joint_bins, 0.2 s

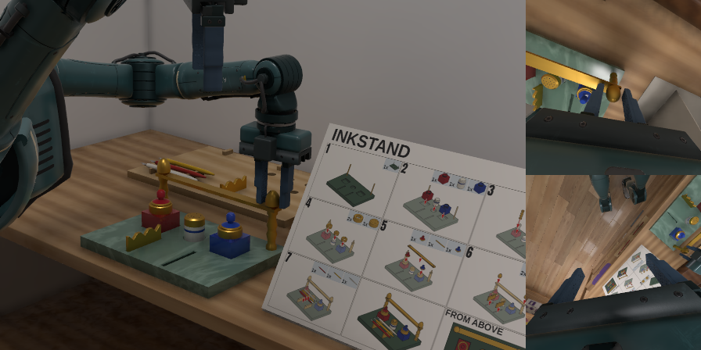R joints 147 33 -105 102 -40 99 -114, 332 -117 401, 0 0 -100, 0 100 0, 110. L joints 74 43 -68 97 -100 102 100, 484 215 113, -1 0 -100, 77 -64 0, 33. Torso joints 370. Base. Camera 213 -1132 613, 17 93 -32, 98 -17 3

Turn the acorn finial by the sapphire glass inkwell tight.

128 128 128 128 128 128 128 255 127 128 129 129 126 129 152 49 128 128 128 128
